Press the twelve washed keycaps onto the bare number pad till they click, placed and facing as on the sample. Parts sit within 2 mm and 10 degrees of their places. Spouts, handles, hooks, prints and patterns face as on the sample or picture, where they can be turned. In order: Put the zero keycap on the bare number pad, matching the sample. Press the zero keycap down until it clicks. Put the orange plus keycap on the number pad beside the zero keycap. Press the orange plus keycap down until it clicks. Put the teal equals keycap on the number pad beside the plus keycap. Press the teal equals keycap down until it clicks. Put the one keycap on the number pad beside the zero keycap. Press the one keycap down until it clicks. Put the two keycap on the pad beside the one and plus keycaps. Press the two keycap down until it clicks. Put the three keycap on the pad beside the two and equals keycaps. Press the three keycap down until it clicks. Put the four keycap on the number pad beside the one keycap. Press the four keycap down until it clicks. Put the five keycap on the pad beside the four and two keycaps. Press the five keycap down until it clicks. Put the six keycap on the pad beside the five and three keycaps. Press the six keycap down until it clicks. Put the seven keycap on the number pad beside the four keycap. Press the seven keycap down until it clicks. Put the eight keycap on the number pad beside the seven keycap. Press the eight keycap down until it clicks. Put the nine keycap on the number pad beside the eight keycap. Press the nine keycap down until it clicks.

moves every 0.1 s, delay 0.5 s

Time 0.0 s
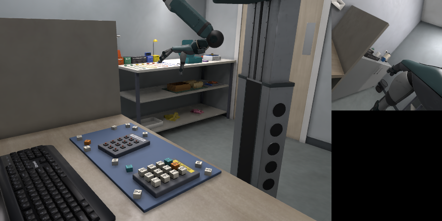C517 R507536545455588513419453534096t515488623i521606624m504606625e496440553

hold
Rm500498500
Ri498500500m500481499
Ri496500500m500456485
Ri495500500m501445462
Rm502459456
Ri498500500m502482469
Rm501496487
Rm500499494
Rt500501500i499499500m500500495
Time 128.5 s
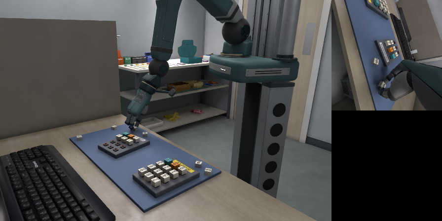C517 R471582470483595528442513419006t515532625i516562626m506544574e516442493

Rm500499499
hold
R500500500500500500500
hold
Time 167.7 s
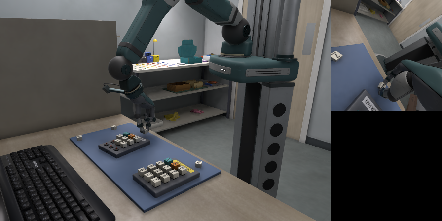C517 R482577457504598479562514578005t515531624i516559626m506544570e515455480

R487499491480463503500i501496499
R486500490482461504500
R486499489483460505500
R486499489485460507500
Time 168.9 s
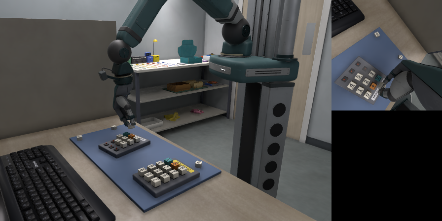C517 R470570446547579460447561559005t515532624i516560626m507544567e515448486

R491500486501456517500
R492501486502458517500
R493502488503463516500
R495503491503470514500
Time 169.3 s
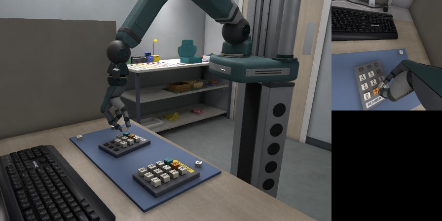C517 R465571441551585485415552508005t515531624i516559626m507544567e515449485

R497504494502480510500
R499506497501488506500
hold
R500501499500499501500
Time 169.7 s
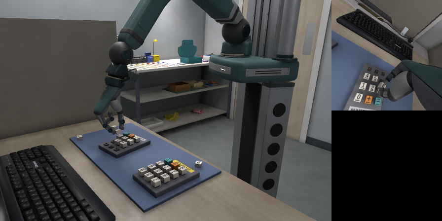C517 R460572436526595515420530447005t515531625i516559626m507544567e517449482

hold
R500500500
R500500500500500500500
hold
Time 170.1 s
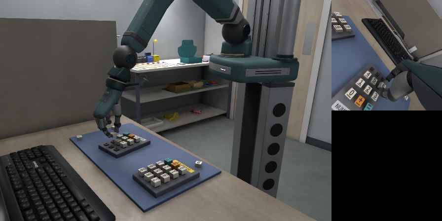C517 R458574434508597522434522428005t515531625i516559626m507544567e517450481

hold
R499502501501499499500
R498505501502499499500
R499506501
R500506500
R500506500500500500500
R500505500
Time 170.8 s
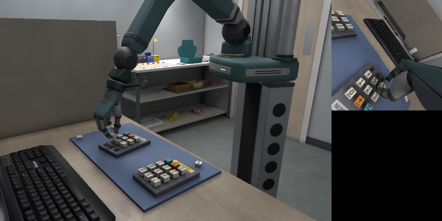C517 R458574434508597522434522428005t515531625i516559626m507544567e517450481

hold
hold
R500500500i501497499
hold
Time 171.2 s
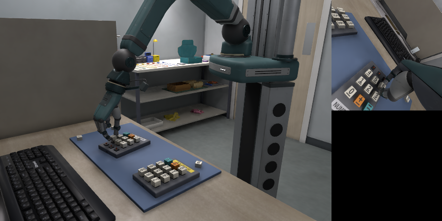C517 R457576434508597524435523428006t515531625i516559626m507544567e516452481

hold
R500500500
hold
Rt500504499i500497499
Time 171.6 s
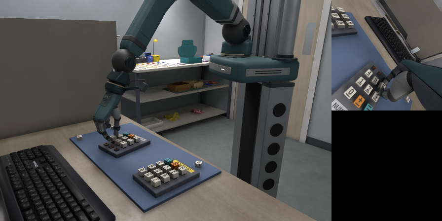C517 R457576434509597524435524428006t515530625i516559625m507544566e516452480

Rt500501500i500499500
Rt500498500i500501500
Rt500496500i500503500
Rt500496500i500504500
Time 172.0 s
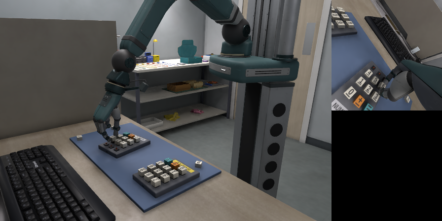C517 R457576434509597524435524428005t515531625i516560626m507544566e516452480

Ri500503500
hold
Rt500499500i499501500m500500501
Rm500500502
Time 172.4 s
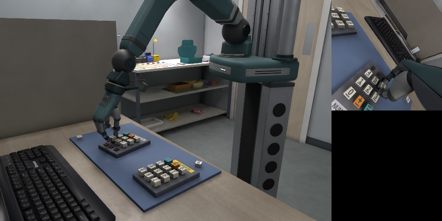C517 R457576434509597524435523428007t515530625i516561626m507544566e516452480

R501500501t500501500
R501499501m500500502
R500495501m500500502
R500493500m500500502
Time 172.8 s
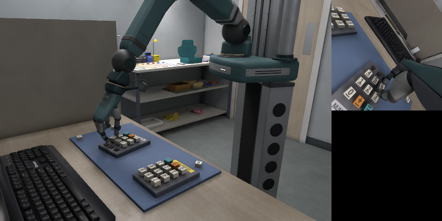C517 R457576434509597524435523428012t515528624i516565626m507544567e516452480

R500495500m500500502
Rm500500502
Rm499500502
Rm499500502
R501500500500498502500m500500502
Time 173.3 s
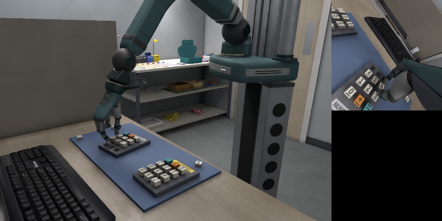C517 R457575434508597524435523428011t515528625i515565626m507544569e516452481

R502501499498493508500m500500502
R502503498497490511500m500500502
R502505498498493508500
R501506499
R500505500
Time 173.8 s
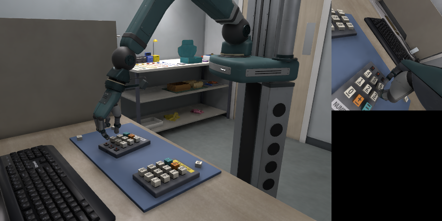C517 R457574434507597524435523427011t515528625i515565626m506543573e517451481

R500505501
hold
R500506500
Rt501501500
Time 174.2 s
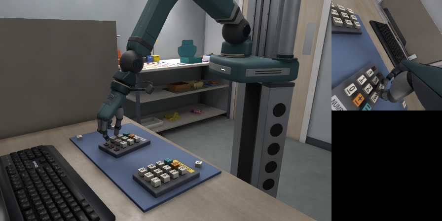C517 R458575433495598521441514421011t515528625i515565626m506543574e518450481

hold
R501505501t500506500i500494500
hold
R501505502t500506500i500493500
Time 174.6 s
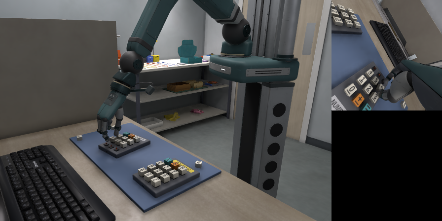C517 R457575433495598521441514421012t515527625i515565626m506543574e517450480

R501506502t500507500i501493500
R501506502499502499500t500507499i501493499
R500506501497508497500t500508499i500498499
R499506502495513495500t500509499
R499505502494516494500
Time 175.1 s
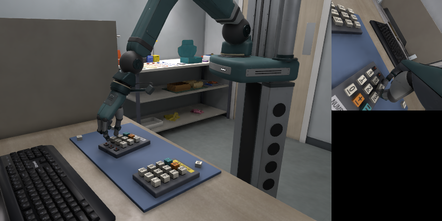C517 R458575433495598521441514421008t515529625i515560626m506543574e518450481

R500503502494515494500t501507499
Rt501508499
R499503500499503499500t502506498i501494498m500500499
Rm500500497
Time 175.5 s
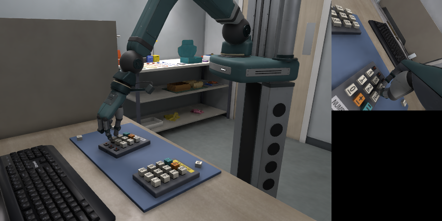C517 R458576434499598519435514425001t514534625i516557626m506543574e517450481

R500504500
R500500500m500500497
hold
hold
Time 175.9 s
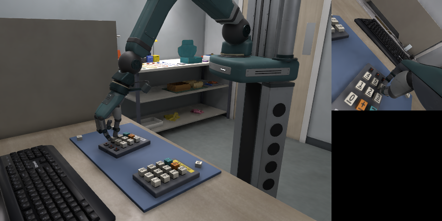C517 R458576434508599512425514435000t513536625i516558626m506544574e517450482

hold
hold
R500502500t501503499i500497499m500500499
R501503500t501499500i500501500m500500501
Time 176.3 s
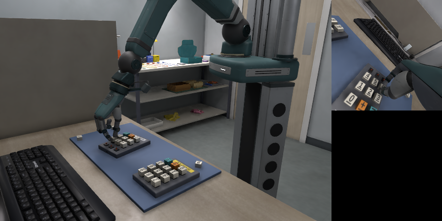C517 R458576434508599512425514435000t513537625i516557625m506544572e517450482

R501504501t501493500i499506500m500500502
Rt501491500i499508500
Rt502490501i499508500m500500502
Rt502490501i500504500m500500502
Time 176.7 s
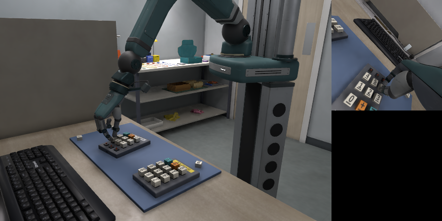C517 R458576434508599512425514435000t514538624i516556625m506544570e517450482

Rt502491501
hold
R501500500t502492501
R501498500t502493502
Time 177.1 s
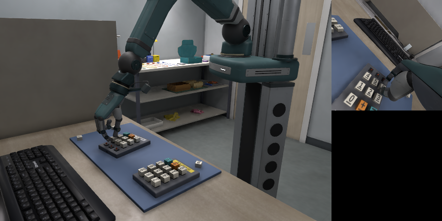C517 R458576434508599512425514435006t514533623i515564625m506544573e516451481

R501495501t501493502
R501493501
R501494501
R500496500t499502500
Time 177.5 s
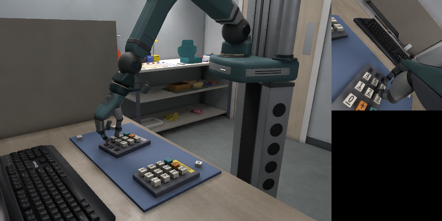C517 R458576434508599512425514435010t515530623i516565625m506544574e516451481

Rt499505499
hold
hold
R496500498498500502500
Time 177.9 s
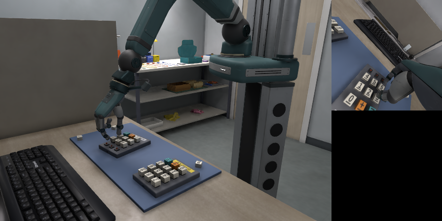C517 R458574434508599512425514435016t516523625i516565625m506544574e517449482

R493500496496500505500
R491500495496500506500
R492501495496500505500
R495505497
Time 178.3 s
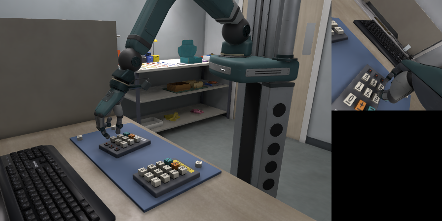C517 R458574434508599512425514436012t515528624i516565625m506544574e517449482

R498510499499500501500
R499512500
R500515501
R500517501500500500500t500502500
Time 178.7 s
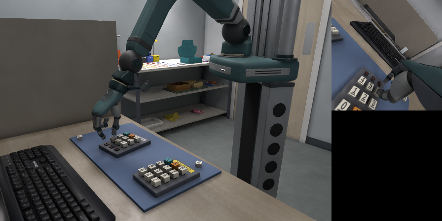C517 R455574432502600508424506435011t515528624i516565625m506544574e517449482

Rt500503500
R501512501t501504501
R501506501
R501500501t501504501
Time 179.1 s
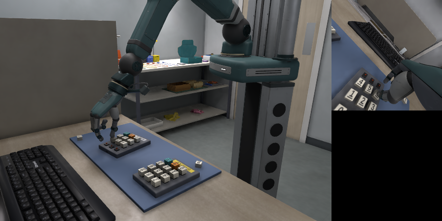C517 R454575431500600506424504435013t515526624i516565625m506544574e516451481

R500494501t501504500
R500494500
R500496500t500500499
Rt500498500
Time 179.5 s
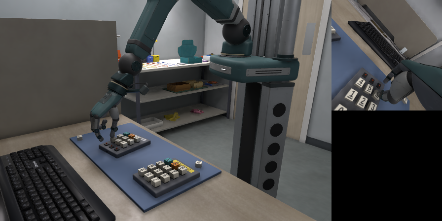C517 R454575431501600507424505435012t515527625i516565625m506544574e516451481

hold
hold
R500497505499503499500t500497500i500502500
R499495511497507498500
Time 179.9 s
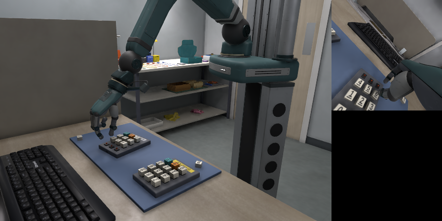C517 R454573431500600506424504435009t515531625i516565625m506544574e517450482

R498495522494514497500
R496497532491521495500
R495499544488528493500
R495499552485534492500
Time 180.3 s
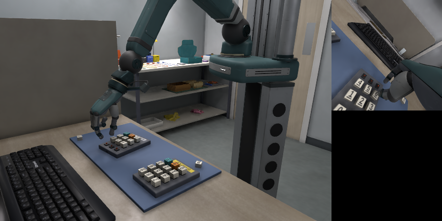C517 R454573431500600506424504435010t515529625i516565625m506544574e517449482

R496500556484536492500
R496501555484535493500
R496504549485531494500
R496506541488526496500
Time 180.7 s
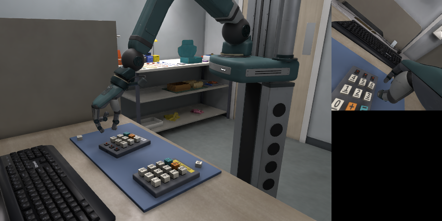C517 R453571442506600495411503455014t515527625i516566625m506544574e517446487

R498513528492517497500
R499520517495510498500
R499520509498505499500
R499516504
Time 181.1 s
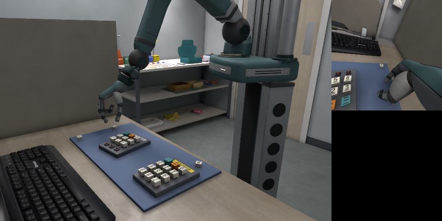C517 R452571463507594467400509504014t515526625i516566625m506544574e514442497

R499511502
R499507501
R500504500
hold
